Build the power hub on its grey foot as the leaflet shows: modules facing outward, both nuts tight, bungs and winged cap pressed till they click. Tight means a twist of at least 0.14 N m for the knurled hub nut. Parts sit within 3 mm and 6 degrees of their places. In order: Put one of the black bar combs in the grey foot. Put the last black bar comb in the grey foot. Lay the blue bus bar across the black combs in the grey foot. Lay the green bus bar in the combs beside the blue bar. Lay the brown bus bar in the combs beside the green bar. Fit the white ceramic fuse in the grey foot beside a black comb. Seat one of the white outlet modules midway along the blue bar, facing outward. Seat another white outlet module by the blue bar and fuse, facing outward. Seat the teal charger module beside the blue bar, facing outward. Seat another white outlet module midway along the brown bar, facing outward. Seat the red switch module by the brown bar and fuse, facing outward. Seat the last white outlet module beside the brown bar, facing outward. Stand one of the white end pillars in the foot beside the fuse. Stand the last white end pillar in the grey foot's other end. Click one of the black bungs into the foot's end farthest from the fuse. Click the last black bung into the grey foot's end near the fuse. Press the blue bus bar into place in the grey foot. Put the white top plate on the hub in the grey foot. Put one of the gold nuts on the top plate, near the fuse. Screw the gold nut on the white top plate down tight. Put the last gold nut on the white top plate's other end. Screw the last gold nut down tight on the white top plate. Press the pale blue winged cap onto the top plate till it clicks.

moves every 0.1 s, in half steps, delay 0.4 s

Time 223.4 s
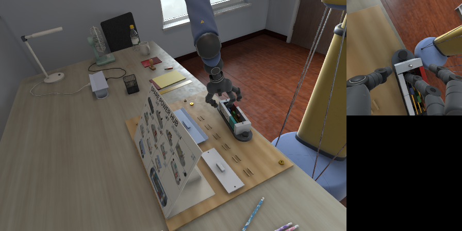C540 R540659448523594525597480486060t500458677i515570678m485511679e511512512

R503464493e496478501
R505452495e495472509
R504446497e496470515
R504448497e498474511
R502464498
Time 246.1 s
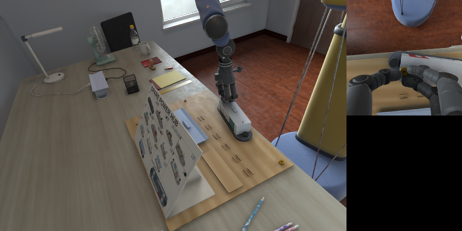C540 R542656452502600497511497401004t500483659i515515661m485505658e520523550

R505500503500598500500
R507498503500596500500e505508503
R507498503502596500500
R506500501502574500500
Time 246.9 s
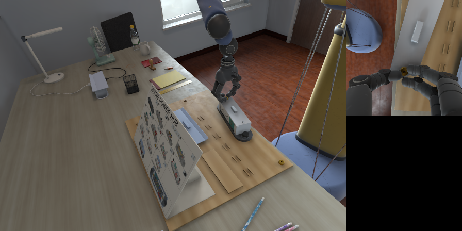C540 R543656454499600498404498471004t500483659i515515661m485505658e522527552

Rt500502499i500497499
Rt500499500i500500501
Rt500498500i500502500m500502500
R502500502t500497500i500503500m500504500
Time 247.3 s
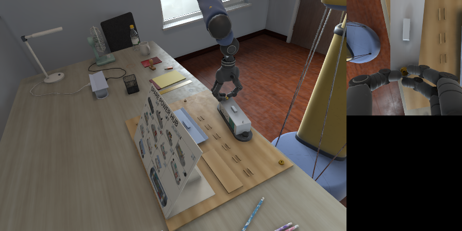C540 R543656454498600499402498480005t500483659i515515661m485505658e522527552

Rt500497500i500504500m500505500
Rt500492500i500508500m500514501
Rt500495499i500507499m500514501
Rt500499500i500503499
Rm500505501
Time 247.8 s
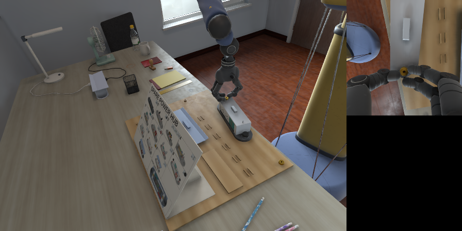C540 R543656454498600499402498480011t500479659i515518661m485508658e522527552

Ri500499500
R502496498500476500500
R501494496500438500500
R501492496498410502500e497482507
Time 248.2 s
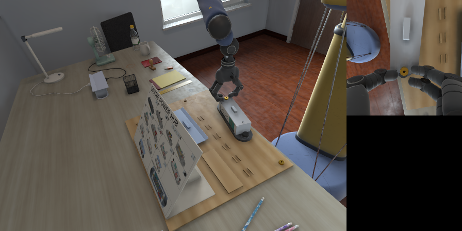C540 R543656454498600499402498479024t500476659i515523660m485522660e522527552

R501494496498402502500
R503496495498402502500
R503498495498402500500
R504498497498402500500e499488504
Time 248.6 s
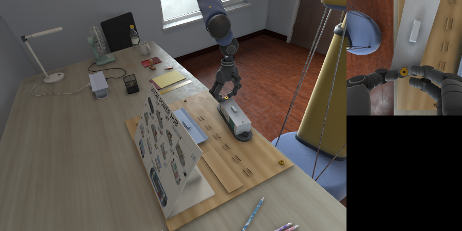C540 R543656453498600497416497445024t500476659i515523660m485522660e521526552

R504498499498400502500
R504498499498402502500
R504498499498402500500e498488500
R502498500500402500500
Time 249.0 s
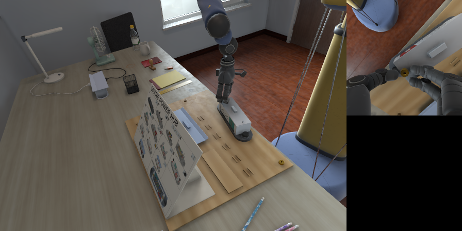C540 R543656452500600495472495404024t500476659i515523660m485522660e521524552

R502498500500402500500
R500496498500400500500e491486483
R501496496500398500500
R503496495500398500500
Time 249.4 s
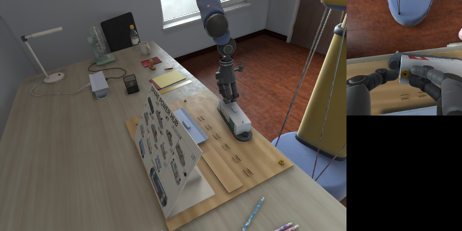C540 R543656452503600495542494409024t500476659i515523660m485522660e520521551

R504498497500398500500e490490477
R502498500500396500500
R502496498500394502500
R504496497500394502500e489486469
